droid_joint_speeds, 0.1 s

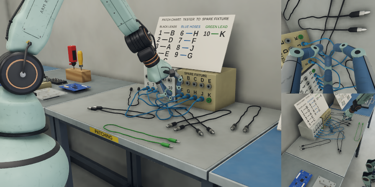R joints 15 15 125 -53 0 -97, 482 -144 114, 50 -17 -85, -58 66 -48, 27, tips 0 -21 147, 19 11 147, -19 11 147. Torso joints 272. Base. Camera -370 -846 415, 67 69 -26, 71 -70 -4

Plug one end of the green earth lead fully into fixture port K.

[-0.28, -0.13, 0.16, -0.33, 0.91, 1.13, 0.81, 0.000, 0.000, 0.000, 0.000, 0.000, 0.000, 0.000, 0.000, 0.000, 0.000, 0.000, 0.000, 0.00]
